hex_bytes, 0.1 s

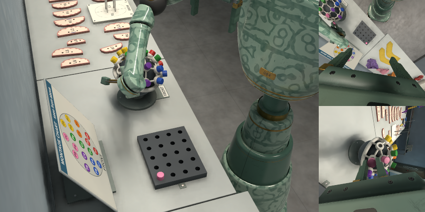R -95 955 1148, -12 60 79, -20 -80 57, 23. L 150 547 910, 0 100 0, 74 0 -67, 110. Base. Camera 1959, 1 69 73, 100 -2 0

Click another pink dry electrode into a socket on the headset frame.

800800800800800800E2F800800800800800800000800800800
